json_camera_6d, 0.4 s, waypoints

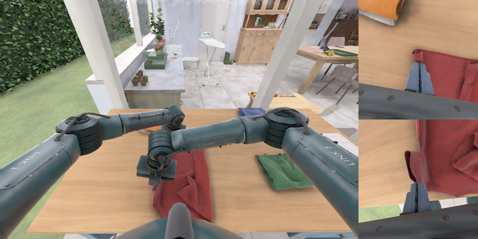R -85 219 462, -19 75 64, 98 18 8, 2. L -37 108 682, -10 60 79, 99 13 3, 2. Base. Head 0 39. Camera 1385, 0 -78 -63
{"right": {"position": [-0.085, 0.219, 0.462], "rotation": [0.054, -0.639, 0.768, 0.981, 0.179, 0.080], "gripper": 0.002}, "left": {"position": [-0.037, 0.108, 0.682], "rotation": [0.086, -0.786, 0.612, 0.991, 0.129, 0.027], "gripper": 0.002}, "base": [0.000, 0.000, 0.000], "head": [0.001, 0.683]}

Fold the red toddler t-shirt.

{"right": {"position": [-0.041, 0.212, 0.452], "rotation": [0.063, -0.642, 0.764, 0.965, 0.234, 0.117], "gripper": 0.001}, "left": {"position": [-0.022, 0.105, 0.678], "rotation": [0.105, -0.792, 0.602, 0.984, 0.171, 0.053], "gripper": 0.001}, "base": [0.000, 0.000, 0.000], "head": [0.001, 0.684]}
